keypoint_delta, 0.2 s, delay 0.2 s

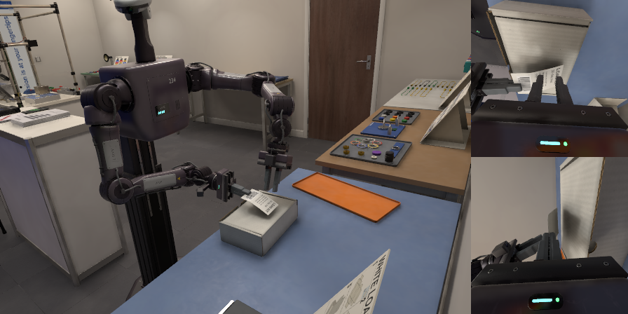R 2 545 983, 81 12 -57, -11 99 6, 0. L 86 524 978, -21 92 -32, 82 -2 -57, 22. Base. Camera 675, -3 38 93, 100 7 0

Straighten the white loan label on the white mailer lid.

R500511504503487501503497501 L485497482510502505509504505 B500500500
